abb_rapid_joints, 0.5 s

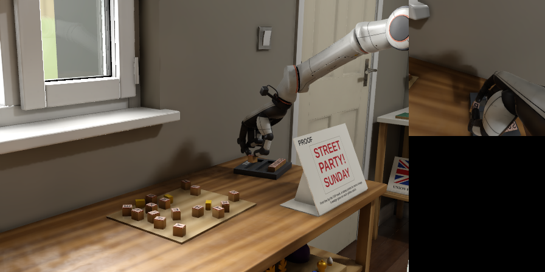R joints 32 28 89 10 39 -21, 686 -289 816, 1 25 -97, 87 -49 -12, 7, tips 24 46 155, 26 85 157, 9 64 89, -14 61 80, -31 59 73. Torso joints 349. Base. Camera 179 1162 1218, 42 -88 -21, -90 -43 1
MoveAbsJ [31.5,28.0,89.3,10.0,39.3,-21.3], vmax, fine, tool0;
g_MoveTo 7.3;
Set_thumb [24.4,45.8,154.8];
Set_index [25.8,84.7,156.7];
Set_middle [9.1,64.1,88.8];
Set_ring [-14.0,61.0,79.8];
Set_little [-30.9,59.0,72.7];
Set_torso [349.4];
Set_base [0.0,0.0,0.0];

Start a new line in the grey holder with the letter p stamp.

MoveAbsJ [42.6,46.1,60.2,11.1,69.2,-62.0], vmax, fine, tool0;
g_MoveTo 0.0;
Set_thumb [25.5,57.7,149.4];
Set_index [27.5,73.9,150.8];
Set_middle [9.2,64.2,88.7];
Set_ring [-14.2,61.4,79.5];
Set_little [-30.2,58.6,73.1];
